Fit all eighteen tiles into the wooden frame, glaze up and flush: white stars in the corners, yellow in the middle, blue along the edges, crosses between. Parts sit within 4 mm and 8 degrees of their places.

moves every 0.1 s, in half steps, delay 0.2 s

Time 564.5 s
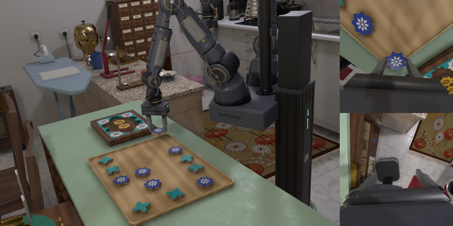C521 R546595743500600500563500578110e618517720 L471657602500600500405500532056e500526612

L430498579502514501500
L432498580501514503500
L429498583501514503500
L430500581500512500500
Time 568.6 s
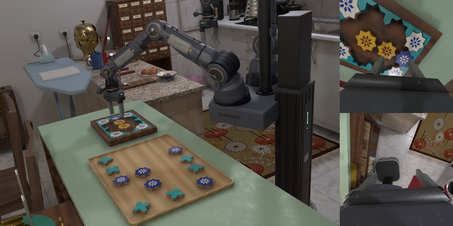C521 R546595743500600500563500578110e618517720 L420658661500600500423500563067e483557648

L567498415e522450463
L570498414e522454462
L569498416499502497500
L570498414499504497500
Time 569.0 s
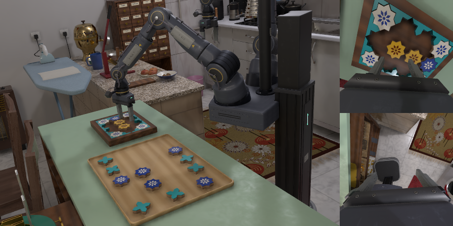C521 R546595743500600500563500578110e618517720 L434658643499600500424499565067e488544640

L567498415500504500500
L570498414
L570498414500502500500
L569498416498504499500
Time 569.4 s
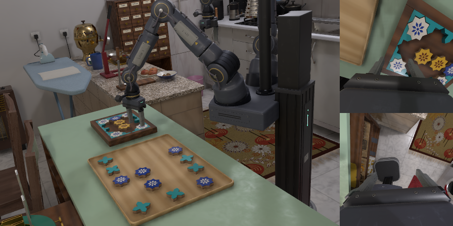C521 R546595743500600500563500578110e618517720 L449658624500600500426500567067e492535628

L569498416
L570500414500502500500
L571500412500502500500
L567498415
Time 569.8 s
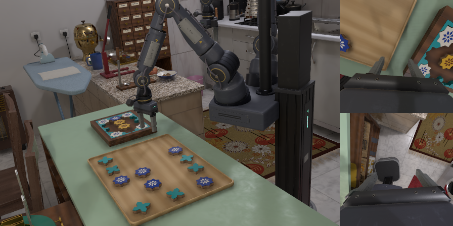C521 R546595743500600500563500578110e618517720 L464657606500600500427500568067e497529616

L569498418499504497500
L566500419
L565500421500502500500
L553502435500502500500
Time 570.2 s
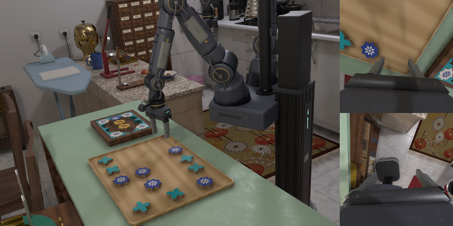C521 R546595743500600500563500578110e618517720 L476657590500600500428500570067e502526601

L543506448
L532512464
L521514476
L509508489
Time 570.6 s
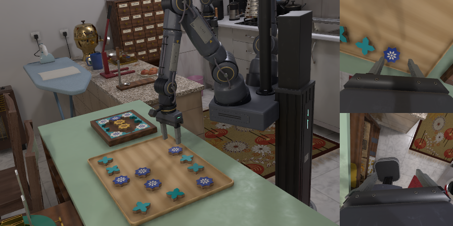C521 R546595743500600500563500578110e618517720 L489659574500600500429500571067e507525591

L504502495
hold
hold
hold
hold
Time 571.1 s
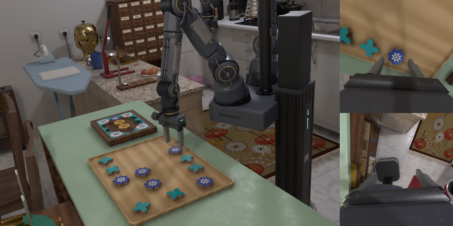C521 R546595743500600500563500578110e618517720 L491660572500600500429500571067e506527588

hold
L502514501
L502530501
L502532501
L502524501
L502514501
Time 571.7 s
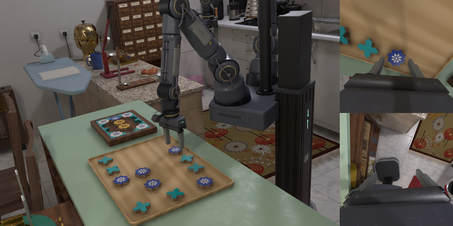C521 R546595743500600500563500578110e618517720 L491664572500600500429500571067e503529587

L502506501
L503502499
hold
hold
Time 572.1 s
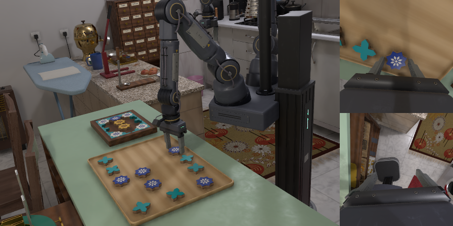C521 R546595743500600500563500578110e618517720 L491667572501600500429500571067e500532584

L502498501500500500496
hold
hold
hold
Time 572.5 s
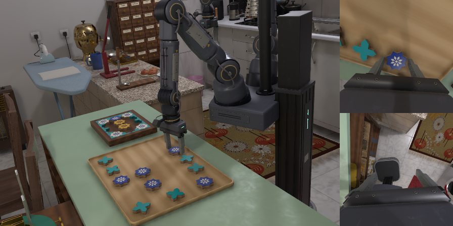C521 R546595743500600500563500578110e618517720 L491668572501600500429500571067e500532584

L500500500499500502496
hold
L503498499500500500496
hold
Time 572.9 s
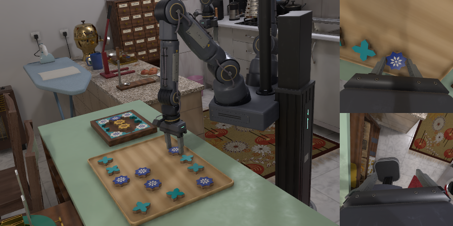C521 R546595743500600500563500578110e618517720 L490668572500600499429500571059e500532584

L502498501500500500496
hold
hold
hold
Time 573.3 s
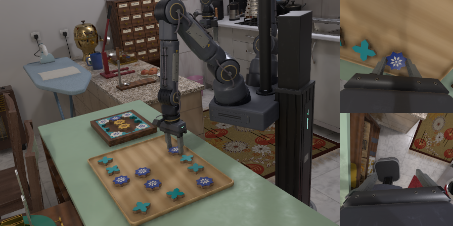C521 R546595743500600500563500578110e618517720 L491668572500600500429500571056e500532584

L503482499
L502464501
L495452511
L486448524
L469462550500498500500
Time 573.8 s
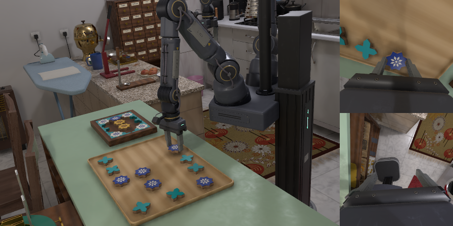C521 R546595743500600500563500578110e618517720 L491665572500600500429500571056e503529587

L453480576500496500500
L447494586500496500500
L445498590
L445498592502498501500
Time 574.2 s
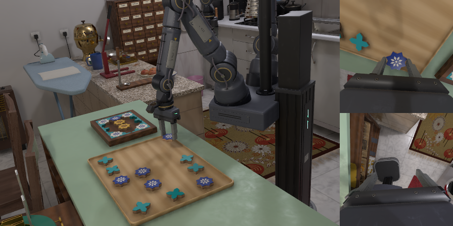C521 R546595743500600500563500578110e618517720 L484656583500600499428501570056e507524597

L445498592502496501500
L445498592
L445498592502498501500
L444498594502496501500
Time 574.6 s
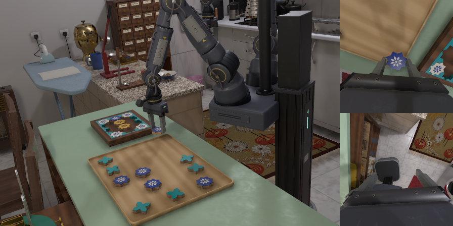C521 R546595743500600500563500578110e618517720 L472656603500600500427501568056e502525611

L445500590
L445500590499498502500
L445498592499496502500
L443498591
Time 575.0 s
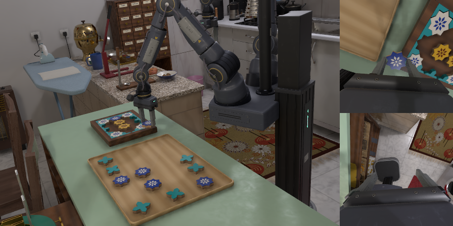C521 R546595743500600500563500578110e618517720 L459656623501600500425501566056e498529625

L444498587502496501500
L448498584
L451500582502498501500
L458504569
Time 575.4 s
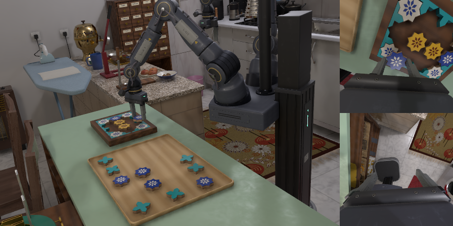C521 R546595743500600500563500578110e618517720 L447656643500600499423501564056e495536639

L466506557500498500500
L478510538
L486512523
L494508508
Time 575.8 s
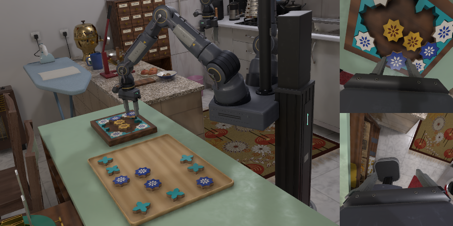C521 R546595743500600500563500578110e618517720 L437657659501600499422501563056e492544648

L500502500
hold
hold
hold
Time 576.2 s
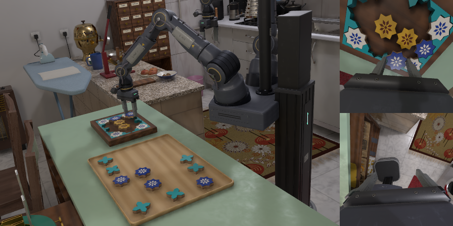C521 R546595743500600500563500578110e618517720 L435659662500600500422501563056e491547650

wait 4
L500506500
L500514500502498501500
L502518501
L503514499
L501510498499500502500
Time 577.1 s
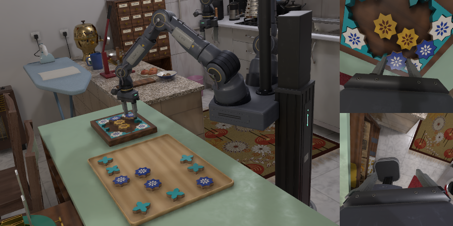C521 R546595743500600500563500578110e618517720 L435661662500600500422500562056e490548650

L501508498499500502510
L503504499500500500507
hold
hold
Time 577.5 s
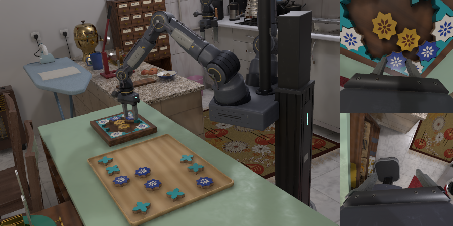C521 R546595743500600500563500578110e618517720 L435664662500600500422500562056e490549651

hold
hold
hold
hold
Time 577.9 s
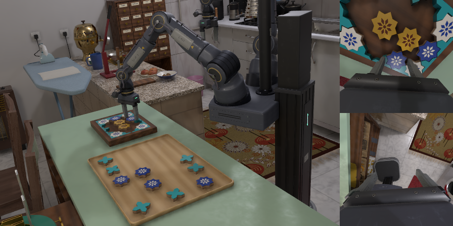C521 R546595743500600500563500578110e618517720 L435664662500600500422500562063e489549651

L501482498
L503468493500500500504
L509468469
L513476443
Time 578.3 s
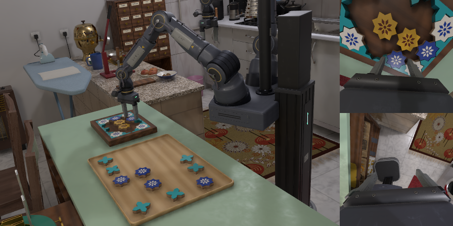C521 R546595743500600500563500578110e618517720 L435662662500600500422500562063e490549650

L516486420500502500500
L519494406
L520498400
L520498398500502500500
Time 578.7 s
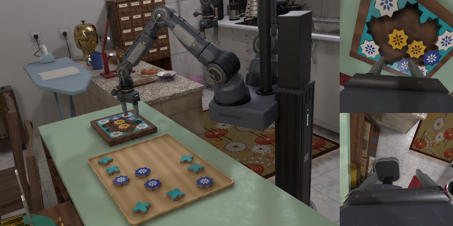C521 R546595743500600500563500578110e618517720 L438658648500600500422500563067e491542643

L524498395
L523498397
L521498396500502500500
L522498394
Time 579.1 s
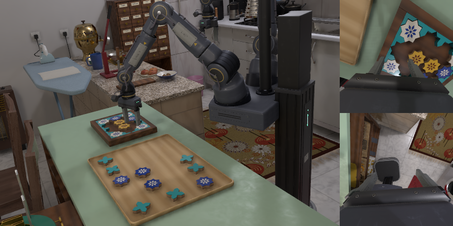C521 R546595743500600500563500578110e618517720 L442658626500600500423500564067e490537630

L523498397
L523498397498502499500
L520498398
L522500399
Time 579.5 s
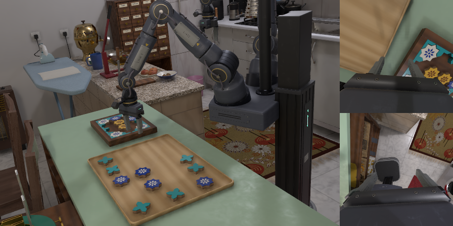C521 R546595743500600500563500578110e618517720 L447657603500600501424500564067e490535616

L523500397500502500500
L521498396
L522498394
L522498399
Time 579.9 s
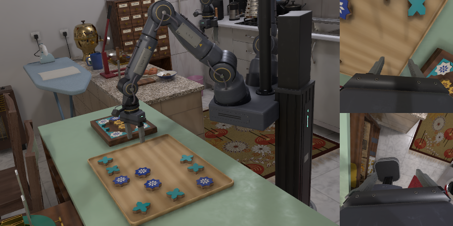C521 R546595743500600500563500578110e618517720 L451658581500600500425500566067e491535604

L523498397500502500500
L520498398
L521498403
L520500409499502502500
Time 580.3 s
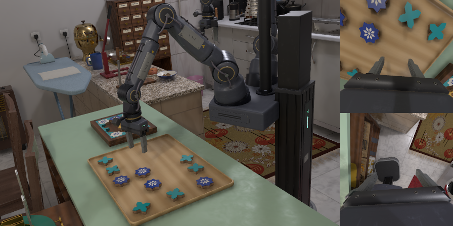C521 R546595743500600500563500578110e618517720 L455658558500600500425500567067e491537592

L519502423
L514506439
L511510457
L509512473
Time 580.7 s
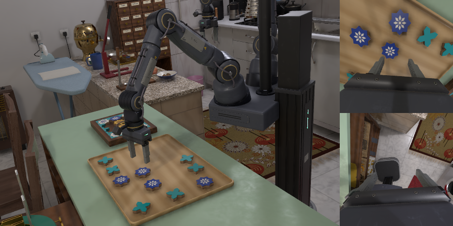C521 R546595743500600500563500578110e618517720 L459658539500600500426500567067e491541582

hold
L503500497
hold
hold
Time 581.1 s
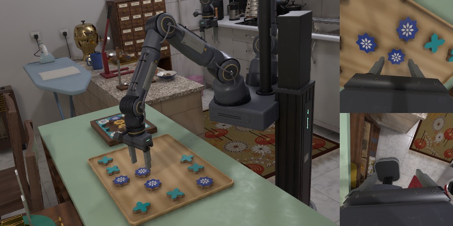C521 R546595743500600500563500578110e618517720 L460660534500600500426500567067e490544578

L502498501
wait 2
L502514501
L502530501
L502532501
L501522503
L502514501
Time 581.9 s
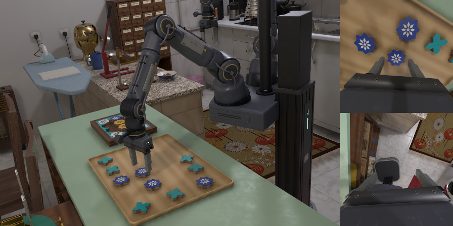C521 R546595743500600500563500578110e618517720 L460664535500600500426500567067e489546578

L503506499
L504502500
hold
L502498501500500500496
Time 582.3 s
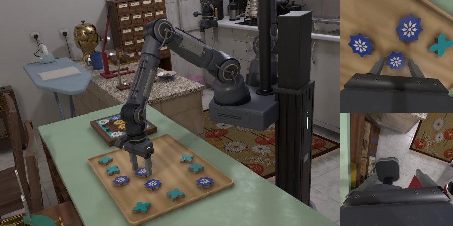C521 R546595743500600500563500578110e618517720 L460668535500600500426500567067e488549577

hold
hold
L504498502500500500496
hold
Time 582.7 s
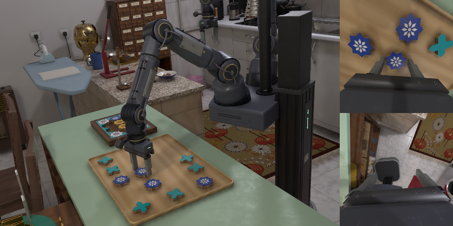C521 R546595743500600500563500578110e618517720 L460668535500600500426500567064e488549577

L503498499500500500496
hold
L503498499500500500496
L502498501
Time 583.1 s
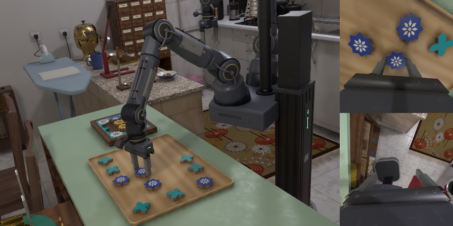C521 R546595743500600500563500578110e618517720 L460668535500600500426500567056e487549577

hold
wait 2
L502482501
L502464501
L498450510
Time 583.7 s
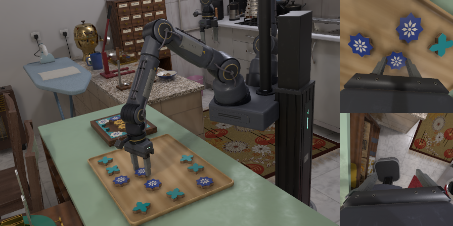C521 R546595743500600500563500578110e618517720 L460668535500600500426500567056e487549577

L492446525
L479460550
L467480575500498500500e495480550
L459492589
